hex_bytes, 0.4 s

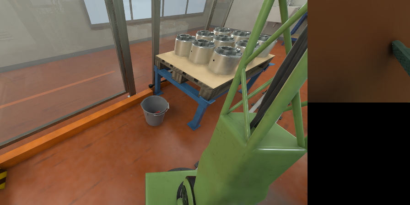R 117 -460 566, -33 -90 -29, -67 44 -60, 104. Base. Head -3 44. Camera 1089, 0 69 72, 100 0 0

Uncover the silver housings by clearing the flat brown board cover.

80A8088038008008000007DD83A897800800
